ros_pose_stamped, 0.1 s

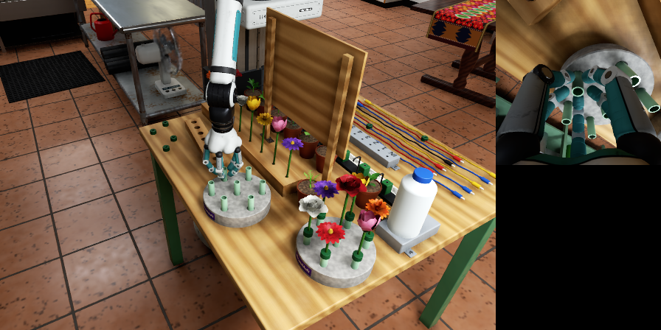R 488 -371 881, 0 0 -100, 100 -8 0, 27, tips 0 -22 147, 20 -6 147, 13 17 147, -13 17 147, -21 -7 146. Base. Camera 1276 -750 1578, -68 40 -61, 50 87 1
pose: {position: {x: 0.4880, y: -0.3714, z: 0.8808}, orientation: {x: -0.735, y: -0.678, z: -0.001, w: 0.002}}
gripper: {position: 0.0273}
thumb: {thumb_x: 0.0000, thumb_y: -0.0219, thumb_z: 0.1466}
index: {index_x: 0.0204, index_y: -0.0064, index_z: 0.1465}
middle: {middle_x: 0.0127, middle_y: 0.0173, middle_z: 0.1465}
ring: {ring_x: -0.0127, ring_y: 0.0174, ring_z: 0.1470}
little: {little_x: -0.0213, little_y: -0.0067, little_z: 0.1464}
base: {forward: 0.0000, left: 0.0000, turn_left: 0.000}

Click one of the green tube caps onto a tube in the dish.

pose: {position: {x: 0.4877, y: -0.3704, z: 0.9176}, orientation: {x: -0.735, y: -0.678, z: -0.001, w: 0.002}}
gripper: {position: 0.0350}
thumb: {thumb_x: 0.0000, thumb_y: -0.0269, thumb_z: 0.1466}
index: {index_x: 0.0254, index_y: -0.0084, index_z: 0.1465}
middle: {middle_x: 0.0157, middle_y: 0.0213, middle_z: 0.1465}
ring: {ring_x: -0.0157, ring_y: 0.0214, ring_z: 0.1470}
little: {little_x: -0.0253, little_y: -0.0087, little_z: 0.1464}
base: {forward: -0.0002, left: 0.0000, turn_left: 0.000}
